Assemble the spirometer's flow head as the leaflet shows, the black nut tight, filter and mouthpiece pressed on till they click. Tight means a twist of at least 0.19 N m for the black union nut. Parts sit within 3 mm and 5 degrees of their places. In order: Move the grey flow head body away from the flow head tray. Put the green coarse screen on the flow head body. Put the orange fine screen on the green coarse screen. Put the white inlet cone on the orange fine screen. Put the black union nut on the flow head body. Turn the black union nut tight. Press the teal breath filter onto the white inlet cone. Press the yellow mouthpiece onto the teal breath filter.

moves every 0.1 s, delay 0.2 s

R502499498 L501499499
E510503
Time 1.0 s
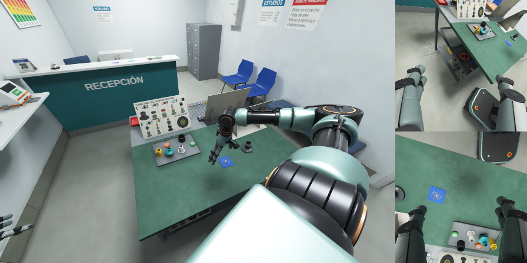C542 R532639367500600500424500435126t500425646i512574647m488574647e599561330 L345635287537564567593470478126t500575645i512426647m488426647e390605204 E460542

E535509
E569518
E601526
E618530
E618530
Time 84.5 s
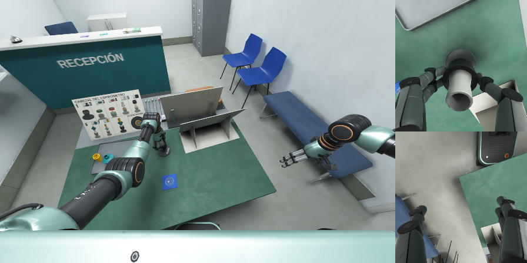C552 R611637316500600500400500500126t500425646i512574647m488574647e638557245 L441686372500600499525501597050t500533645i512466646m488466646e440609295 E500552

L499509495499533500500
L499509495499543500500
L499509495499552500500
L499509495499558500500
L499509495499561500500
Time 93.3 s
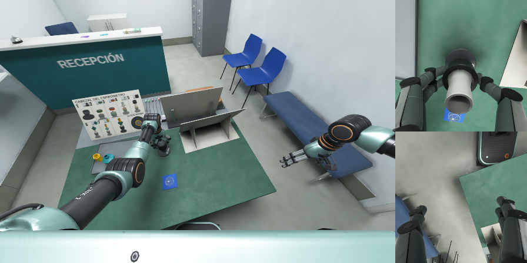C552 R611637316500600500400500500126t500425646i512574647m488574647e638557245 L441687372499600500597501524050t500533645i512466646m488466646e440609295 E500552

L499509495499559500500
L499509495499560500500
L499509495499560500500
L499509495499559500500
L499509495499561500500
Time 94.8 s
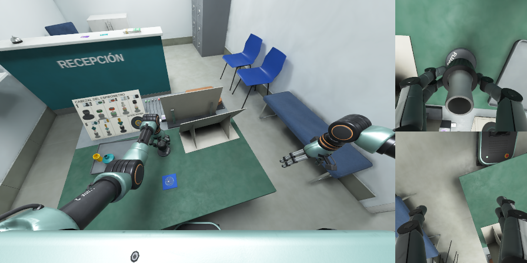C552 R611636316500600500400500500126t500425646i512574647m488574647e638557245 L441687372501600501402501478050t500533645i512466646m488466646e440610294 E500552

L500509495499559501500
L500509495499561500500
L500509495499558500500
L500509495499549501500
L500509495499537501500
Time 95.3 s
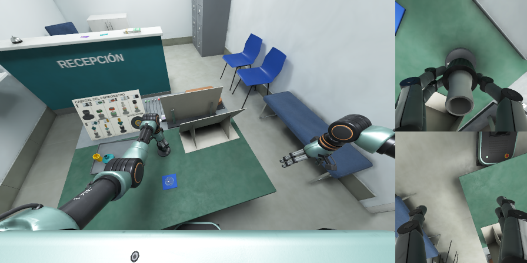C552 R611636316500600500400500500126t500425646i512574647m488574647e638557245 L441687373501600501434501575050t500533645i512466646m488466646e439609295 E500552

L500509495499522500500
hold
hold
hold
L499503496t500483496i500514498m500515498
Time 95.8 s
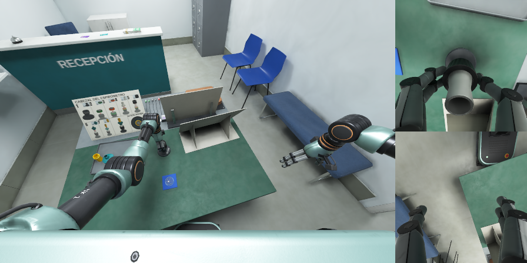C552 R611636316500600500400500500126t500425646i512574647m488574647e638557245 L441687373501600500473501596050t500533645i512466646m488466646e440608296 E500552

L499498498t500501500i500501500m500501500
L499498499t500501500i500498500m500499500
L499498499t500502500i500497500m500497500
L500498498501495500500t500502500i500497500m500497500
L500498498501489500500t500504500i500496500m500496500
L499499498500479500500t500504500i500497500
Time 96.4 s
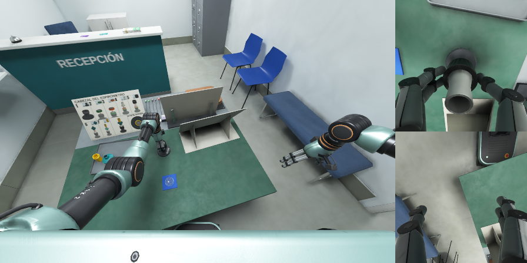C552 R611636316500600500400500500126t500425646i512574647m488574647e639557244 L441687372501600499472501596056t500537645i512463646m488464646e440609294 E500552

L499500498500467500500
L498500499500454500500
L499499498500446500500
L499499498500442500500
L499499498500440500500
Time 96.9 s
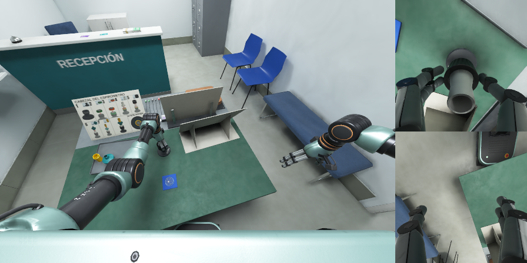C552 R611636316500600500400500500126t500425646i512574647m488574647e639557244 L441687372501600500425501566063t500541645i512460646m488460646e440609294 E500552

L499499498500439500500
L499499498500440499500
L499500497500440499500
L499499498500440500500
L500499498500440500500
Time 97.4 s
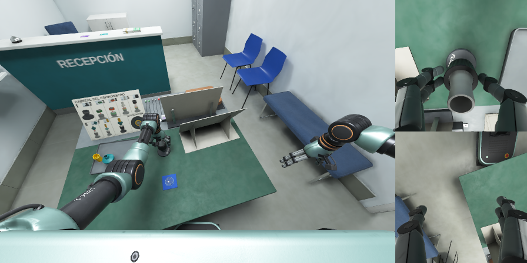C552 R611636316500600500400500500126t500425646i512574647m488574647e639557244 L441687371501600501403501476064t500541645i512460646m488460646e440610293 E500552

L500499499500439500500
L500499499500439500500
L500499499500439500500
L500499499500440500500
L499499499500440500500
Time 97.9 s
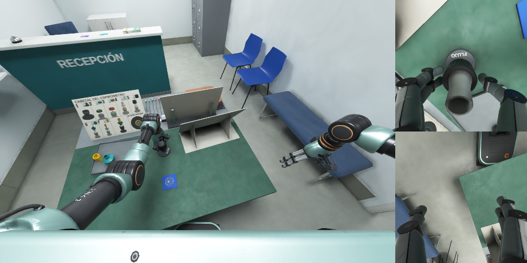C552 R611637316500600500400500500126t500425646i512574647m488574647e639557244 L441687371500600501486500401064t500541645i512460646m488460646e441610293 E500552

L500499499501440500500
L500499499500441500500
L500499499500440500500
L499499500500440500500
L499500499500439500500
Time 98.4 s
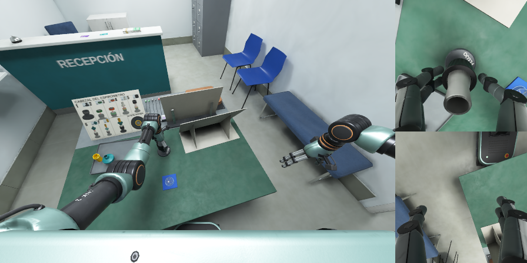C552 R611637316500600500400500500126t500425646i512574647m488574647e639557244 L442687371499600500574501432064t500541645i512460646m488460646e441610293 E500552

L499499500500440500500
L499499499500439500500
L499499499501440500500
L498499499501440500500
L498499499500441500500
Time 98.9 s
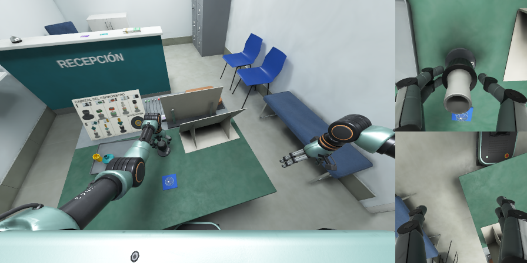C552 R611637316500600500400500500126t500425646i512574647m488574647e639557244 L442687372499600499590501543064t500541645i512460646m488460646e441609295 E500552

L498499499500450500500
L499499499500464500500
L499499499500480500500
hold
hold
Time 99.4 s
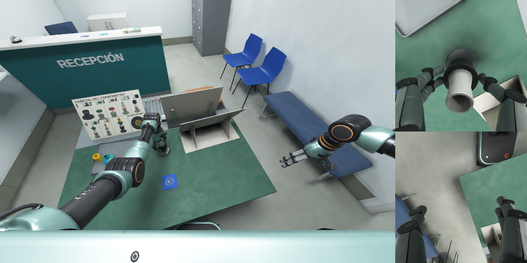C552 R611637316500600500400500500126t500425646i512574647m488574647e639557244 L441687372500600499531501595064t500541645i512460646m488460646e441609295 E500552

L499499499500500500500
hold
hold
Lt500496500i500504500m500504500
Lt500492500i500507500m500507500
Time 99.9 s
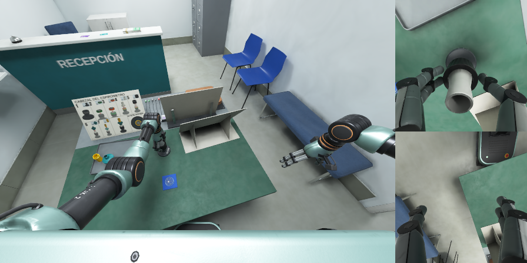C552 R611637316500600500400500500126t500425646i512574647m488574647e639557244 L441687372500600499524501597064t500541645i512460646m488460646e440608295 E500552

Lt500491500
Lt500498500i500502500m500502500
Lt500493499i500506499m500506499
Lt500480495i500516497m500516497
Lt500468490i500525494m500525494
Lt500467488i500526493m500526493
Lt500466488i500527493m500527493
L499503497
L499507495500501500500
L499508495500508500500
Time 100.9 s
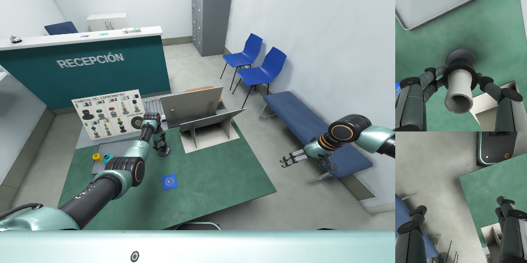C552 R611637316500600500400500500126t500425646i512574647m488574647e639557244 L441687372500600499524501597050t500534645i512466646m488467646e441608295 E500552

L500509495500518499500
L500510495499529499500
L500510494499538500500
L500509494499548500500
L500509494499556500500
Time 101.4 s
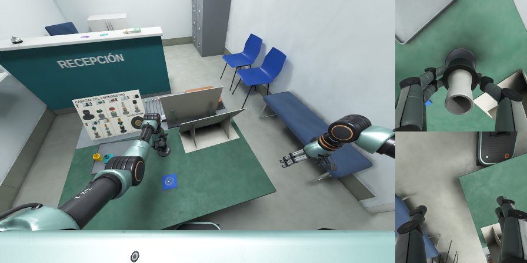C552 R611637316500600500400500500126t500425646i512574647m488574647e638557245 L441687373499600500559501581050t500534645i512466646m488467646e440608296 E500552

L500510494499561500500
L500509494499560500500
L500509494499561499500
L500510494499559499500
L500509494499550499500
